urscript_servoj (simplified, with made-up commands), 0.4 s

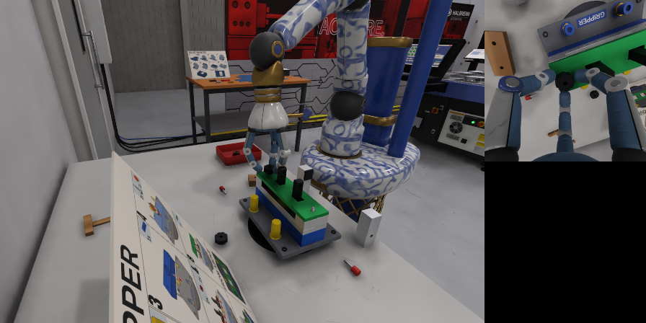R joints -12 16 -12 107 15 56 -34, 490 49 122, 5 15 -99, 90 43 11, 32, tips 0 -24 146, 20 12 147, -21 12 147. Torso joints 487. Base. Camera 899 411 394, -60 -67 -44, -75 66 2
servoj([-0.2075, 0.2776, -0.2164, 1.8626, 0.2583, 0.9772, -0.5917])
rq_move(198)
set_thumb([0.000, -0.024, 0.146])
set_index([0.020, 0.012, 0.147])
set_middle([-0.021, 0.012, 0.147])
set_torso([0.487])
set_base([0.000, 0.000, 0.0000])

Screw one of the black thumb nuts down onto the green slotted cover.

servoj([-0.0810, 0.2695, -0.0665, 1.8678, 0.2075, 0.9642, -1.4577])
set_thumb([0.000, -0.023, 0.146])
set_middle([-0.021, 0.011, 0.147])
set_base([0.000, 0.000, 0.0001])
